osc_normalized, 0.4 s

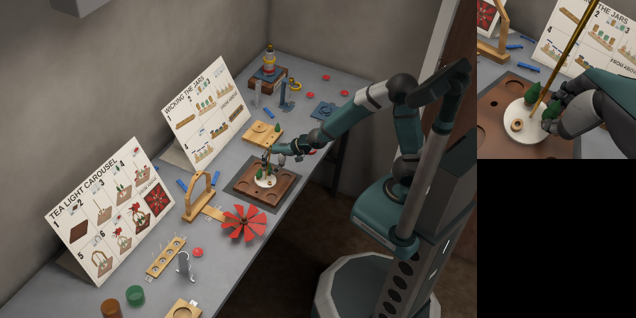R 466 269 63, 7 33 -94, 97 19 14, 17, tips 15 30 124, 24 63 125, 6 62 125. Base. Camera -475 1312 1477, 52 -49 -70, -68 -74 1

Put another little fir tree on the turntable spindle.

[-0.064, -0.006, -0.003, 0.000, -0.002, 0.020, 0.95, 0.000, 0.000, 0.000, 0.000, 0.000, 0.000, 0.000, 0.000, 0.000, 0.000, 0.000, 0.000]
